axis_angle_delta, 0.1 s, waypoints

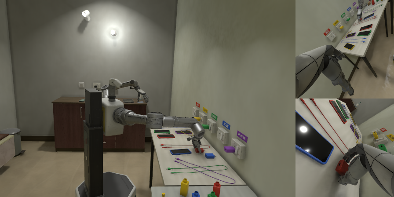R 549 -592 19, 32 -13 -94, 38 92 1, 59, tips 13 14 134, 25 90 135, 7 88 135, -11 44 71. L 542 370 202, 5 -7 -100, -49 87 -9, 104, tips 9 10 133, 25 -112 135, 6 -113 135, -11 -113 131. Base. Camera -504 -1663 690, 47 86 -19, 88 -48 4

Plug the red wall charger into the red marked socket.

right position: 0.0 -0.1 -0.2; rotation: -0.92 0.38 -0.11 0.4; gripper: 4.9; thumb: 0.1 0.4 0.0; index: 0.0 -0.5 0.0; middle: 0.0 -0.6 0.0; ring: 0.0 0.0 0.0
left position: -0.1 -0.1 0.1; rotation: -0.91 -0.39 0.16 0.2
base: 0.0 0.0 0.0
